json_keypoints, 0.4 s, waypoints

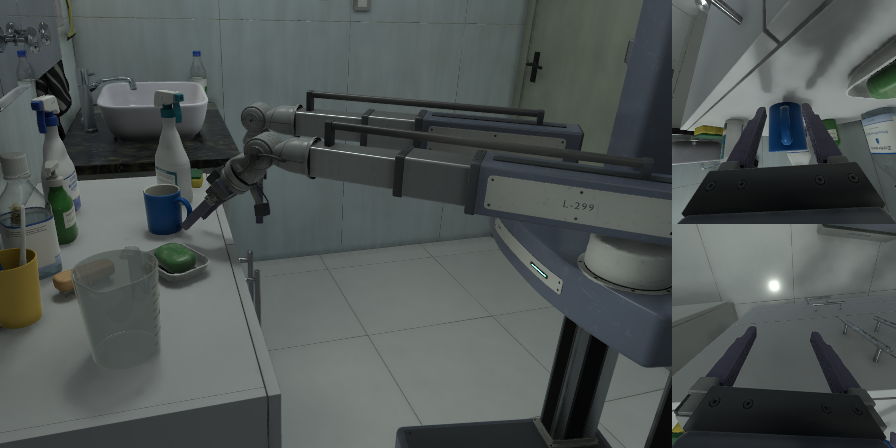R 636 -414 823, 0 0 -100, 0 100 0, 80. L 764 -213 892, 61 -34 -71, 48 87 0, 52. Camera 612 869 1350, -12 -91 -40, -99 12 3
{"right": {"points": [635.8, -414.3, 943.5, 635.7, -464.2, 823.5, 635.7, -364.2, 823.5]}, "left": {"points": [690.7, -172.0, 977.4, 781.6, -181.2, 891.6, 746.6, -244.4, 891.7]}}

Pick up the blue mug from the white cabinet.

{"right": {"points": [635.7, -414.1, 943.5, 635.6, -464.1, 823.5, 635.6, -364.1, 823.5]}, "left": {"points": [709.3, -182.2, 976.8, 792.8, -203.4, 890.3, 771.4, -242.1, 890.5]}}
